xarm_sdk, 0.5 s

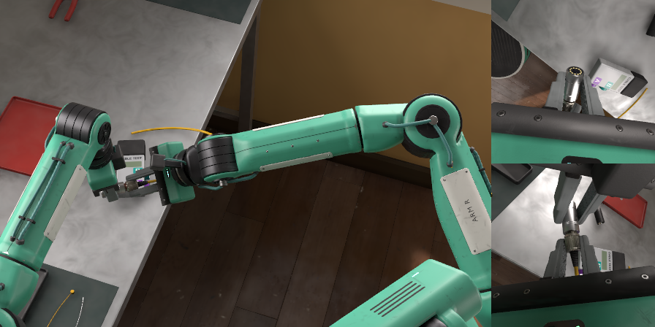R 619 262 134, 37 69 -62, 88 -4 48, 19. L 622 310 137, 1 -11 -99, 100 -4 1, 22. Camera -179 367 1345, 53 -22 -82, -33 -94 4
right.set_servo_cartesian([618.8, 262.1, 134.1, 142.5, -38.3, 113.0])
right.set_gripper_position(150)
left.set_servo_cartesian([622.0, 310.2, 137.0, 179.3, 6.4, 87.8])
left.set_gripper_position(166)

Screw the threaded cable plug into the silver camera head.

right.set_servo_cartesian([621.9, 261.5, 133.9, 199.1, -43.2, 73.9])
right.set_gripper_position(73)
left.set_servo_cartesian([622.1, 310.2, 136.8, 179.6, 6.0, 88.0])
left.set_gripper_position(0)
